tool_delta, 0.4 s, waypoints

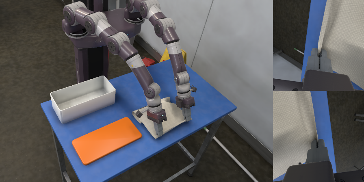R 218 979 740, 27 86 -43, 48 -51 -72, 2. L 375 977 846, 28 86 -43, -48 51 71, 6. Base. Camera 1016, 7 69 72, 99 -11 0

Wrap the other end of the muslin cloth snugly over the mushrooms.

R500500500499500500518 L500500500500500500514 B500500500
